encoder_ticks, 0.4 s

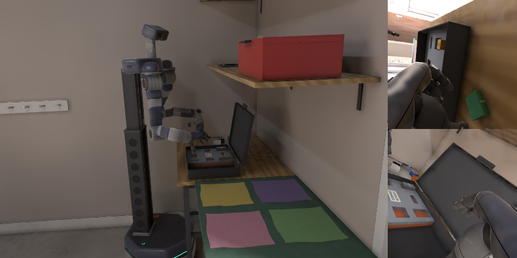R joints 57 9 1 89 70 -115 -92, 354 -302 203, 29 44 -85, 47 70 53, 96, tips 15 -12 123, 21 106 124, 4 106 125, -13 107 122, -28 104 102. L joints -47 -22 64 89 69 -85 -147, 330 234 71, 52 -19 -83, 33 94 0, 37, tips 15 -11 124, 15 -83 125, 7 -44 74, -10 -40 66, -21 -39 59. Torso joints 740. Base. Camera 544 -1938 721, -13 96 -25, 99 12 -4
2696,2147,2057,3055,2846,740,1004,96,15,-12,123,21,106,124,4,106,125,-13,107,122,-28,104,102,1509,1797,2776,3064,2831,1086,379,37,15,-11,124,15,-83,125,7,-44,74,-10,-40,66,-21,-39,59,740,0,0,2048

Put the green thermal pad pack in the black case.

2696,2147,2057,3055,2846,739,1004,96,15,-12,123,21,106,124,4,106,125,-13,107,122,-28,104,102,1396,1834,2893,2916,2857,1059,157,37,15,-11,124,15,-83,126,7,-44,74,-10,-40,66,-21,-39,60,740,0,0,2048
